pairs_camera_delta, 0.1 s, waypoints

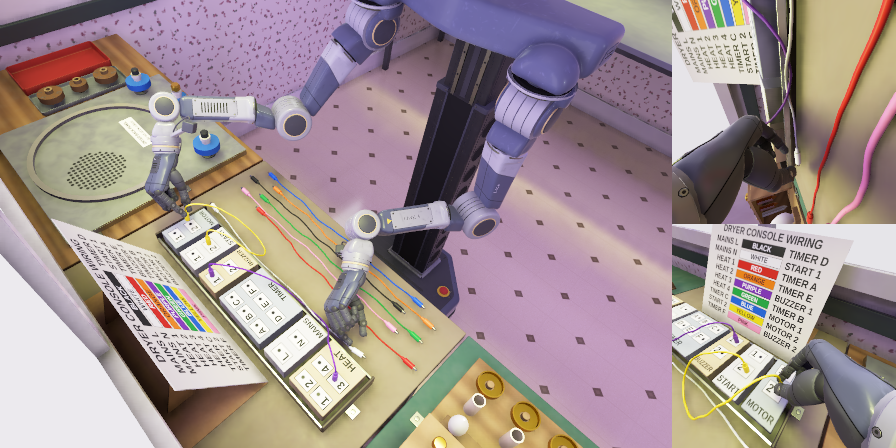R -362 -35 1052, 38 74 55, -52 66 -54, 0, tips 15 39 125, 17 55 126, 6 44 68, -10 41 60, -22 41 54. L 41 240 951, 40 92 4, 83 -38 41, 11, tips 15 -29 125, 15 -65 126, 7 -44 75, -10 -40 66, -21 -39 59. Base. Camera 920, 7 -62 -78

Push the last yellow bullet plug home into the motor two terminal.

R: position x=+2 y=+2 z=+3 rotation rx=-2.5 ry=+3.0 rz=-2.7 thumb thumb_x=+1 thumb_y=+10 thumb_z=-3 index index_x=+1 index_y=-10 index_z=-3 middle middle_x=+0 middle_y=+0 middle_z=+0 ring ring_x=+0 ring_y=+0 ring_z=+0 little little_x=+0 little_y=+0 little_z=+0 | L: position x=+0 y=+1 z=+0 grip=+1 thumb thumb_x=+0 thumb_y=+0 thumb_z=+0 index index_x=+0 index_y=+0 index_z=+0 middle middle_x=+0 middle_y=+0 middle_z=+0 ring ring_x=+0 ring_y=+0 ring_z=+0 little little_x=+1 little_y=+0 little_z=+0 | base forward=+0 left=+0 turn_left=+0.0
